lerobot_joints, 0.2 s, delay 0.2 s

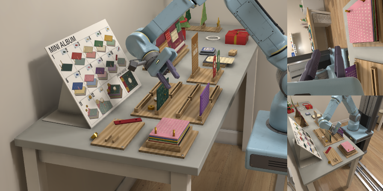R joints -12 33 5 100 11 109 70, 428 252 155, -67 57 -48, 60 3 -80, 34. Torso joints 417. Camera 22 1585 683, 32 -87 -38, -94 -34 -2
{"j1.pos": -12.4, "j2.pos": 33.2, "j3.pos": 5.1, "j4.pos": 100.1, "j5.pos": 10.6, "j6.pos": 109.2, "j7.pos": 69.6, "grip.pos": 47, "t1.pos": 417.4}

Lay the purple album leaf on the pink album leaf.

{"j1.pos": -10.8, "j2.pos": 21.7, "j3.pos": 1.5, "j4.pos": 110.8, "j5.pos": 12.2, "j6.pos": 96.1, "j7.pos": 64.5, "grip.pos": 47, "t1.pos": 417.3}
